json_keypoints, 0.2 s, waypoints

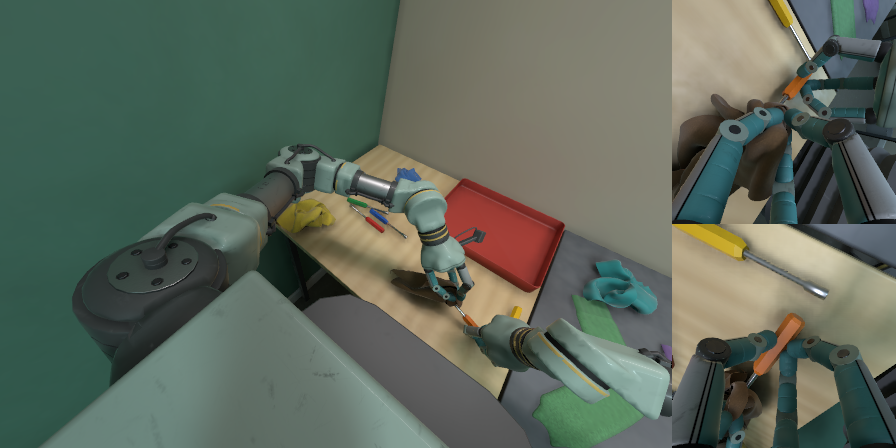R 397 -123 39, 31 15 -94, -93 23 -27, 10, tips 0 -16 145, 5 10 143, -7 9 143. L 424 -33 88, -12 -66 -75, -14 -73 67, 2, tips 0 9 148, 8 -4 148, -7 -5 148. Base. Camera 85 49 598, 49 41 -77, 64 -77 0
{"right": {"points": [359.3, -140.7, 151.4, 410.3, -126.1, 42.8, 382.7, -119.3, 34.7], "thumb": [0.0, -16.3, 145.4], "index": [4.8, 9.6, 143.3], "middle": [-6.7, 9.1, 143.3]}, "left": {"points": [439.2, 45.7, 177.8, 422.7, -40.9, 95.6, 425.7, -25.1, 81.2], "thumb": [0.0, 8.7, 147.6], "index": [7.7, -4.5, 148.3], "middle": [-7.0, -5.2, 148.4]}, "base": [0.0, 0.0, 0.000]}

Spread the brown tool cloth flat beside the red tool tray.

{"right": {"points": [359.3, -140.2, 151.4, 405.8, -124.7, 41.4, 387.1, -120.1, 36.0], "thumb": [0.0, -1.9, 137.6], "index": [-5.8, -3.1, 133.7], "middle": [4.0, -2.3, 134.6]}, "left": {"points": [437.6, 38.0, 181.4, 419.2, -58.3, 108.1, 425.9, -23.2, 76.0], "thumb": [0.0, -15.4, 132.1], "index": [-21.5, 12.7, 123.8], "middle": [22.9, 13.4, 122.9]}, "base": [0.1, 0.1, 0.000]}
